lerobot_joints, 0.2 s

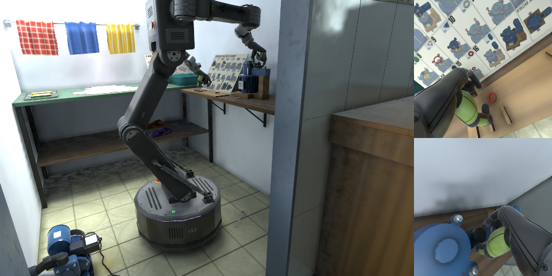R joints 85 0 -94 72 51 -98 111, 558 24 958, 1 0 -100, 78 -62 1, 17, tips 13 24 124, 16 68 125, 7 44 64, -10 41 57, -21 41 52. L joints 28 86 -71 102 26 -24 70, 381 479 791, -1 1 -100, -99 -15 0, 23, tips 16 -21 106, 17 -73 107, 6 -44 74, -10 -41 66, -21 -39 60. Torso joints 457. Base. Camera -316 -1296 1027, 35 88 -32, 93 -38 -3
{"right_j1.pos": 84.6, "right_j2.pos": -0.3, "right_j3.pos": -94.3, "right_j4.pos": 71.6, "right_j5.pos": 51.2, "right_j6.pos": -97.5, "right_j7.pos": 110.5, "right_grip.pos": 18, "right_thumb_x.pos": 13.3, "right_thumb_y.pos": 23.8, "right_thumb_z.pos": 124.4, "right_index_x.pos": 15.6, "right_index_y.pos": 68.4, "right_index_z.pos": 125.0, "right_middle_x.pos": 6.6, "right_middle_y.pos": 43.8, "right_middle_z.pos": 63.7, "right_ring_x.pos": -9.5, "right_ring_y.pos": 40.9, "right_ring_z.pos": 57.4, "right_little_x.pos": -21.5, "right_little_y.pos": 40.6, "right_little_z.pos": 51.9, "left_j1.pos": 27.7, "left_j2.pos": 86.5, "left_j3.pos": -70.7, "left_j4.pos": 102.5, "left_j5.pos": 26.0, "left_j6.pos": -23.9, "left_j7.pos": 70.4, "left_grip.pos": 24, "left_thumb_x.pos": 16.3, "left_thumb_y.pos": -20.5, "left_thumb_z.pos": 106.2, "left_index_x.pos": 16.8, "left_index_y.pos": -72.9, "left_index_z.pos": 107.2, "left_middle_x.pos": 6.4, "left_middle_y.pos": -43.6, "left_middle_z.pos": 74.0, "left_ring_x.pos": -9.5, "left_ring_y.pos": -40.6, "left_ring_z.pos": 66.4, "left_little_x.pos": -21.3, "left_little_y.pos": -39.2, "left_little_z.pos": 60.0, "t1.pos": 457.1, "forward.pos": 0.0, "left.pos": 0.0, "turn_left.pos": 0.0}

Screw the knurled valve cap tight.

{"right_j1.pos": 84.7, "right_j2.pos": -0.8, "right_j3.pos": -94.3, "right_j4.pos": 71.0, "right_j5.pos": 51.3, "right_j6.pos": -97.8, "right_j7.pos": 110.6, "right_grip.pos": 2, "right_thumb_x.pos": 17.6, "right_thumb_y.pos": 33.8, "right_thumb_z.pos": 122.4, "right_index_x.pos": 16.4, "right_index_y.pos": 59.7, "right_index_z.pos": 123.2, "right_middle_x.pos": 6.6, "right_middle_y.pos": 43.8, "right_middle_z.pos": 63.7, "right_ring_x.pos": -9.7, "right_ring_y.pos": 40.6, "right_ring_z.pos": 57.6, "right_little_x.pos": -21.1, "right_little_y.pos": 40.6, "right_little_z.pos": 51.8, "left_j1.pos": 27.6, "left_j2.pos": 86.5, "left_j3.pos": -70.7, "left_j4.pos": 102.4, "left_j5.pos": 26.0, "left_j6.pos": -23.8, "left_j7.pos": 70.3, "left_grip.pos": 24, "left_thumb_x.pos": 16.3, "left_thumb_y.pos": -20.3, "left_thumb_z.pos": 106.2, "left_index_x.pos": 16.6, "left_index_y.pos": -73.4, "left_index_z.pos": 107.1, "left_middle_x.pos": 6.4, "left_middle_y.pos": -43.6, "left_middle_z.pos": 73.8, "left_ring_x.pos": -9.5, "left_ring_y.pos": -40.6, "left_ring_z.pos": 66.5, "left_little_x.pos": -21.2, "left_little_y.pos": -39.2, "left_little_z.pos": 60.1, "t1.pos": 457.0, "forward.pos": 0.0, "left.pos": 0.0, "turn_left.pos": 0.0}
